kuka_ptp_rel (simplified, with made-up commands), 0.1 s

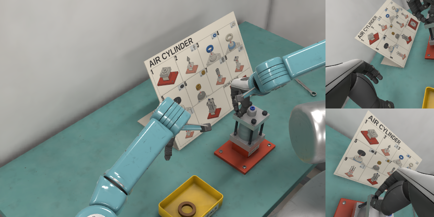R joints 152 20 -114 109 92 -75 97, 534 -69 169, -1 0 -100, 98 -21 -1, 1, tips 16 35 123, 16 58 125, 7 44 63. L joints 117 54 -72 120 80 -86 50, 525 190 172, 0 0 -100, -96 28 0, 57, tips 15 -10 124, 21 -83 126, 4 -83 125. Torso joints 148. Base. Camera -159 616 1005, 64 -40 -66, -52 -85 0

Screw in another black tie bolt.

R: PTP_REL {A1 -1.61, A2 -3.90, A3 0.45, A4 -5.40, A5 3.46, A6 -7.19, A7 8.97}
R: GRIP(0.0)
R: SET_middle({middle_x 0.1, middle_y 0.5, middle_z -1.2})
L: GRIP(58.1)
